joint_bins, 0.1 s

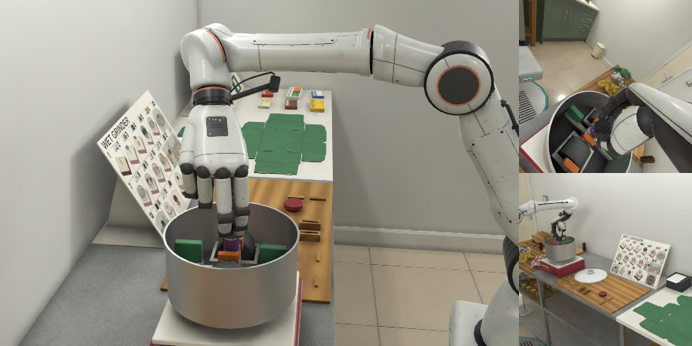R joints -2 24 70 -9 124 -154, 580 134 1043, 0 -1 -100, -41 91 -1, 29, tips 21 42 176, 34 93 178, 8 92 177, -15 61 79, -31 59 72. Torso joints 398. Base. Camera 264 991 1541, 27 -87 -41, -95 -30 1

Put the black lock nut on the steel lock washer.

130 119 141 142 107 155 25 128 128 128 128 128 128 128 128 128 128 128 128 128 128 128 128 128 128 128
